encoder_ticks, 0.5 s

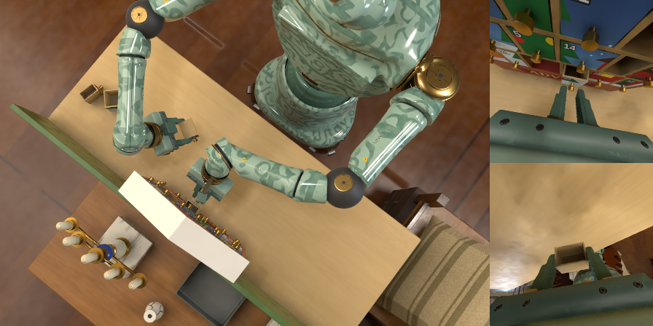R joints 92 33 -92 68 157 -118 104, 511 -192 87, -49 29 -82, -50 -87 0, 51. L joints 104 3 -106 78 84 -82 108, 626 -34 119, 56 0 -83, 0 -100 0, 18. Torso joints 254. Base. Camera 569 84 1335, -8 -6 -100, -62 79 0
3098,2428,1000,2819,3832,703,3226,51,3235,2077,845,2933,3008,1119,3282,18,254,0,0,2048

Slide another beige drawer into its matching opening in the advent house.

3125,2439,1003,2870,3802,699,3227,41,3220,2061,857,2862,3007,1142,3220,18,255,0,0,2048
